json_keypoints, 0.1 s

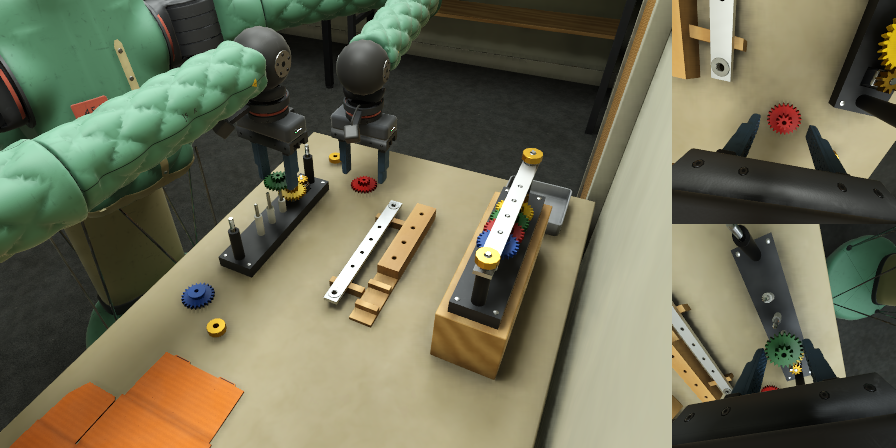R 521 99 96, 0 0 -100, -98 -18 0, 50. L 565 269 35, 0 0 -100, -96 -27 0, 64. Camera 1104 -323 606, -55 52 -66, 71 70 -5
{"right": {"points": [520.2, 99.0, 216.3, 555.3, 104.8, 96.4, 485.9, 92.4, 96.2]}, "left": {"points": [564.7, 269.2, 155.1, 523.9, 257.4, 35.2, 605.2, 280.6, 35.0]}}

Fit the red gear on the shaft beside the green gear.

{"right": {"points": [521.0, 98.8, 199.4, 551.3, 103.8, 79.5, 491.7, 93.1, 79.3]}, "left": {"points": [564.2, 268.5, 144.1, 523.4, 256.8, 24.2, 604.7, 280.0, 24.1]}}
